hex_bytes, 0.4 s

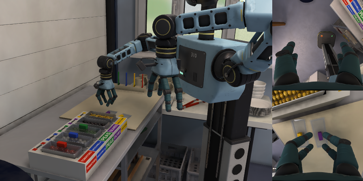R -155 512 1329, 0 100 0, -85 0 53, 24, tips 18 -20 131, 19 20 131, -19 20 131, -19 -20 131. L 89 281 761, 0 100 0, -36 0 93, 112, tips 19 66 131, 19 -66 131, -19 -66 131, -19 66 131. Base. Camera 619, 0 32 95, 100 -1 0

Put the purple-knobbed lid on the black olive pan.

6D58599AB80C7F969BCAC800800800800800800800800800800800800800800800800800800000800800800800800800800800800800800800800800800
